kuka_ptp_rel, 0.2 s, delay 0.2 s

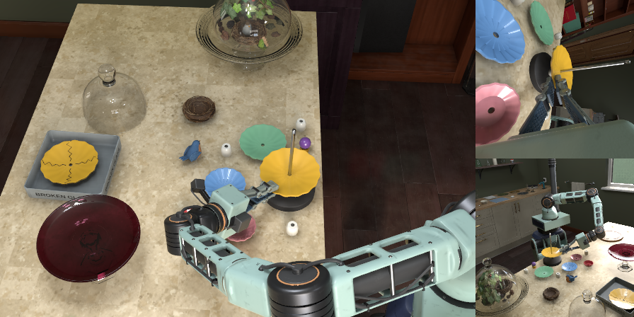R joints -43 80 -58 91 4 68 27, 431 -174 73, -45 -80 -39, -20 -34 92, 6. Torso joints 442. Base. Camera 304 624 1143, 16 -62 -77, -97 -24 0

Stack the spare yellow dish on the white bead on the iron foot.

PTP_REL {A1 0.05, A2 0.07, A3 0.03, A4 -0.05, A5 0.03, A6 -0.02, A7 0.01}
GRIP(26.0)
